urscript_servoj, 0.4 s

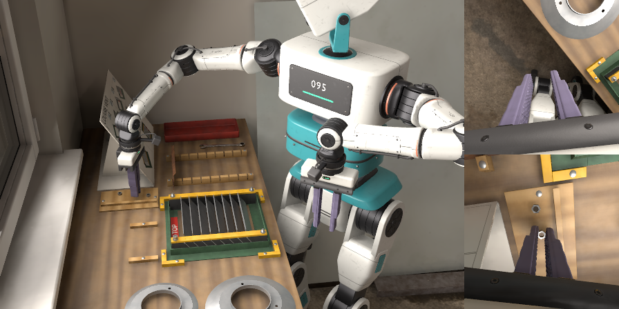R joints 51 74 -72 84 82 -69 66, 416 -505 32, 0 0 -100, 83 56 0, 12. L joints 108 50 -107 129 -82 81 94, 341 180 218, -1 0 -100, 30 -95 0, 31. Torso joints 376. Base. Camera 1353 814 1135, -62 -59 -52, -68 73 -1
servoj([0.8948, 1.2856, -1.2609, 1.4595, 1.4229, -1.2104, 1.1515]) # right
rq_move(231) # right
servoj([1.8877, 0.8683, -1.8592, 2.2497, -1.4323, 1.4082, 1.6419]) # left
rq_move(194) # left
set_torso([0.376])
set_base([0.000, 0.000, 0.0000])

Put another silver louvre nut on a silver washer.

servoj([0.9848, 1.3401, -1.2745, 1.5722, 1.4412, -1.3009, 0.6629]) # right
rq_move(255) # right
servoj([1.8845, 0.8682, -1.8616, 2.2496, -1.4368, 1.4056, 1.6422]) # left
set_torso([0.377])
set_base([0.000, 0.000, -0.0002])
